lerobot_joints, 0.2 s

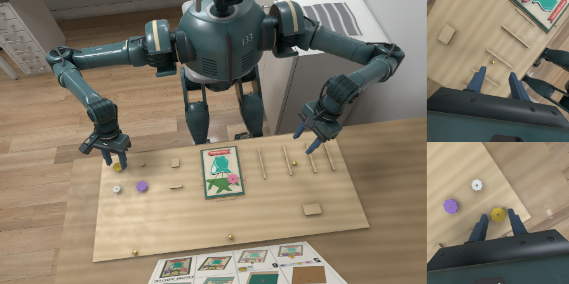R joints 92 95 -85 129 -102 86 59, 362 -418 36, 29 -13 -95, -43 -90 0, 44. L joints 88 52 -68 111 -80 92 -10, 437 170 106, 11 -29 -95, -94 -34 0, 51. Torso joints 246. Base. Camera 821 -126 851, -51 3 -86, 16 99 -5
{"right_j1.pos": 91.6, "right_j2.pos": 95.0, "right_j3.pos": -84.7, "right_j4.pos": 128.5, "right_j5.pos": -101.6, "right_j6.pos": 85.9, "right_j7.pos": 59.3, "right_grip.pos": 40, "left_j1.pos": 88.2, "left_j2.pos": 52.3, "left_j3.pos": -68.2, "left_j4.pos": 110.8, "left_j5.pos": -80.4, "left_j6.pos": 91.8, "left_j7.pos": -10.3, "left_grip.pos": 46, "t1.pos": 246.5, "forward.pos": 0.0, "left.pos": 0.0, "turn_left.pos": 0.0}

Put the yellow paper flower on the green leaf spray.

{"right_j1.pos": 90.7, "right_j2.pos": 94.9, "right_j3.pos": -85.4, "right_j4.pos": 128.2, "right_j5.pos": -102.6, "right_j6.pos": 84.5, "right_j7.pos": 59.4, "right_grip.pos": 40, "left_j1.pos": 88.2, "left_j2.pos": 52.3, "left_j3.pos": -68.2, "left_j4.pos": 110.8, "left_j5.pos": -80.4, "left_j6.pos": 91.8, "left_j7.pos": -10.3, "left_grip.pos": 46, "t1.pos": 246.5, "forward.pos": -0.2, "left.pos": 0.0, "turn_left.pos": 0.0}
